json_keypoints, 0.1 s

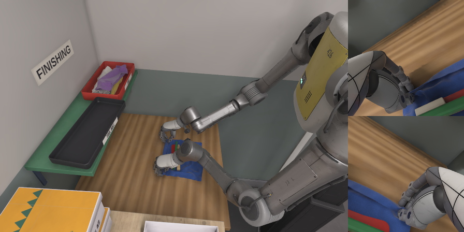R 622 -73 16, 5 10 -99, 99 15 6, 4, tips 17 42 133, 25 62 135, 6 63 135, -12 58 132. L 570 118 16, 8 -4 -100, -94 -33 -6, 2, tips 17 -42 133, 24 -61 135, 7 -60 135, -12 -56 132. Base. Camera 363 647 885, 22 -71 -66, -94 -33 4
{"right": {"points": [615.8, -84.2, 135.2, 609.6, -74.3, 15.1, 633.8, -70.7, 16.7], "thumb": [17.2, 41.7, 133.3], "index": [24.5, 62.2, 135.0], "middle": [6.4, 62.5, 134.7], "ring": [-11.6, 58.2, 131.7]}, "left": {"points": [561.0, 122.4, 135.5, 559.5, 113.9, 15.2, 580.7, 121.2, 16.6], "thumb": [17.1, -41.6, 133.4], "index": [24.4, -60.9, 135.1], "middle": [6.7, -59.8, 135.1], "ring": [-11.6, -55.6, 131.6]}, "base": [0.0, 0.0, 0.000]}

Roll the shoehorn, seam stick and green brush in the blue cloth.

{"right": {"points": [614.0, -84.1, 134.2, 608.4, -74.1, 14.1, 632.5, -70.5, 15.8], "thumb": [17.2, 42.7, 133.3], "index": [24.4, 61.3, 134.6], "middle": [6.4, 62.7, 134.7], "ring": [-11.6, 59.1, 131.8]}, "left": {"points": [558.0, 121.5, 133.5, 555.9, 112.6, 13.1, 580.9, 121.3, 15.0], "thumb": [16.3, -38.4, 134.3], "index": [24.4, -61.9, 135.1], "middle": [6.7, -61.0, 134.9], "ring": [-11.6, -62.6, 131.6]}, "base": [0.1, 0.0, 0.000]}
